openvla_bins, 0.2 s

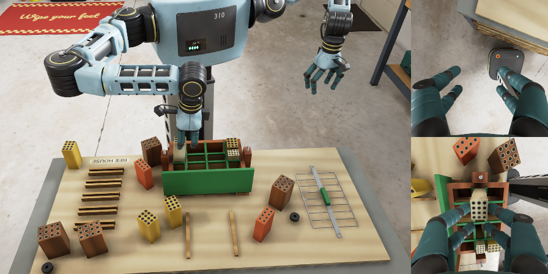R -54 9 963, -11 66 75, -5 -75 65, 23, tips 19 -20 131, 19 19 131, -19 15 130, -19 -16 130. L 394 -176 1152, 0 74 67, -93 24 -27, 59, tips 19 38 131, 19 -38 131, -19 -38 131, -19 38 131. Base. Camera 1681, 0 -74 -67

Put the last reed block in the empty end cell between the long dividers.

125 128 132 118 134 121 16 128 128 128 128 128 128 128 128 128 128 128 128 128 128 128 128 128 128 137 128 128 128 128 128 128 128 128 128 128 128 128 128 128 128
